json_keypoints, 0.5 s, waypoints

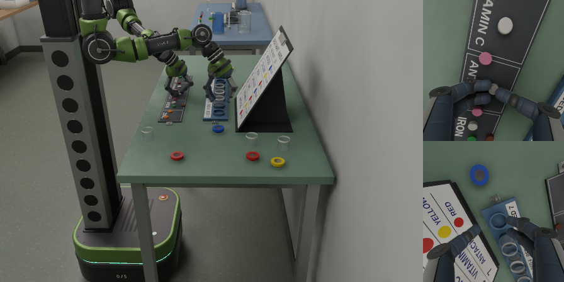R 463 -136 87, 0 1 -100, -96 29 0, 44, tips 0 -31 145, 12 30 146, -12 30 147. L 280 84 10, 6 1 -100, 98 20 6, 5, tips 0 11 129, 12 -11 131, -12 -11 131. Base. Camera 500 -1462 655, -5 87 -49, 100 4 -2
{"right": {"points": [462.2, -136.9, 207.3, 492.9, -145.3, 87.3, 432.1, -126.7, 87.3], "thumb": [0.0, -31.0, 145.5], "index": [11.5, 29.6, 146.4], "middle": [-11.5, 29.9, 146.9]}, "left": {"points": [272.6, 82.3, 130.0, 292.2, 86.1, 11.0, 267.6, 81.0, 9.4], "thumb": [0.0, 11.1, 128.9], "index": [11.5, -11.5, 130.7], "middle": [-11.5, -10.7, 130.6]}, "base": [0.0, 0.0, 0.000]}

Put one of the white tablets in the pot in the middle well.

{"right": {"points": [488.7, -259.6, 208.3, 518.1, -273.4, 88.5, 460.0, -246.8, 88.2], "thumb": [0.0, -31.2, 145.5], "index": [11.5, 29.6, 146.3], "middle": [-11.5, 30.4, 146.8]}, "left": {"points": [320.1, 82.2, 188.0, 337.2, 85.3, 68.8, 317.6, 81.3, 67.6], "thumb": [0.0, 7.9, 127.4], "index": [11.5, -8.5, 129.0], "middle": [-11.5, -8.2, 129.1]}, "base": [0.0, 0.1, 0.000]}
